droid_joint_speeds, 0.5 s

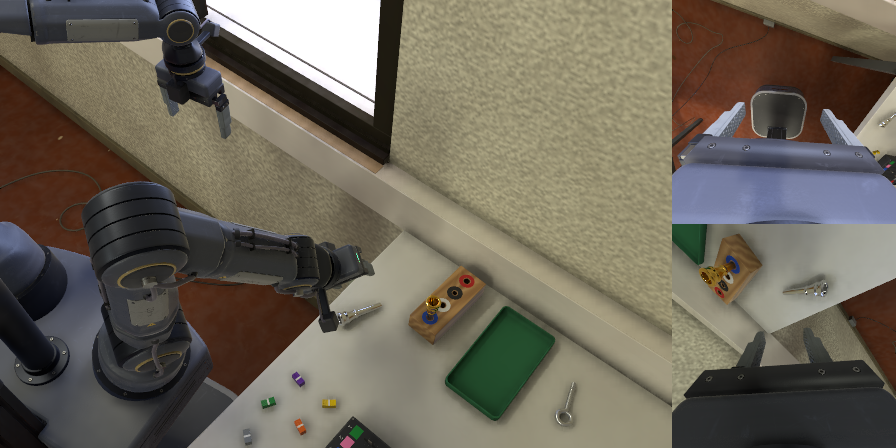R joints 35 -5 -3 137 12 4 81, 345 -397 116, 56 -14 -82, -52 70 -48, 55. L joints -38 35 -3 80 -15 77 41, 446 -15 229, 0 0 -100, 0 -100 0, 110. Torso joints 412. Camera -206 -678 1092, 52 30 -80, 49 -87 0

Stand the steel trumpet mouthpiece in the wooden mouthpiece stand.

[-0.32, 0.20, -0.34, 0.20, -0.29, -0.57, 1.36, 0.53, 0.00, 0.00, 0.00, 0.00, 0.00, 0.00, 0.00, 0.00, 0.000]
